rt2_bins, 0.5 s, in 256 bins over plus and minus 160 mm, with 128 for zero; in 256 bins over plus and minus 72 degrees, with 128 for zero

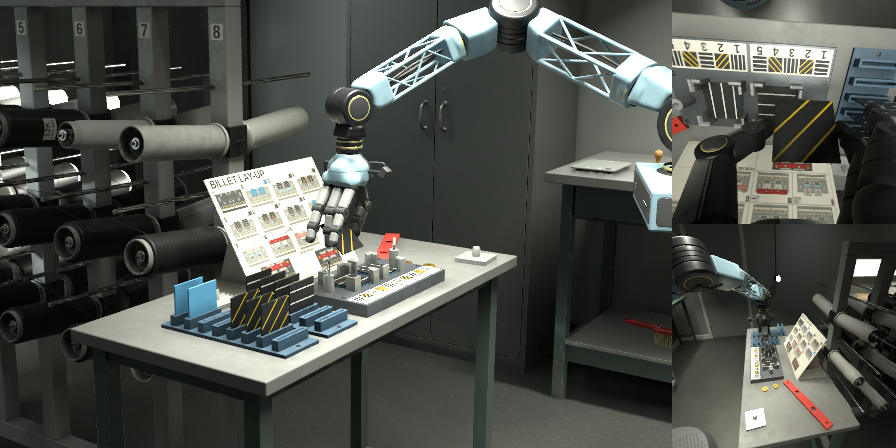R 796 29 1012, 0 0 -100, 38 93 0, 79, tips 0 -23 175, 30 107 170, 0 79 180, -30 107 170. Base. Camera 391 2115 1509, 20 -95 -22, -98 -20 0

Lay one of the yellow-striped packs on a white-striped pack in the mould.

0 126 99 109 134 143 128 148 128 128 128 128 128 128 128 128 128 128 128 128 128 128 128
